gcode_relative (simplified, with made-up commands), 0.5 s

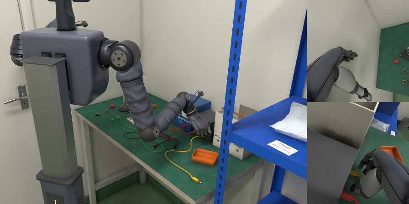R 404 -509 53, 39 -7 -92, -55 -81 -17, 11, tips 18 29 106, 18 65 108, 7 44 74, -10 40 65, -22 39 59. L 561 252 403, 0 0 -100, -100 0 0, 96, tips 15 12 123, 21 -106 124, 4 -106 125, -13 -107 122, -28 -104 102. Base. Camera -917 -641 785, 88 27 -39, 29 -96 0

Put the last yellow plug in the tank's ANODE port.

T1 G91 G1 X-49.7 Y34.0 Z82.5 A-3.6 B2.3 C-0.1 S11.2
T1 M100 (ring) 0.0 0.0 1.3
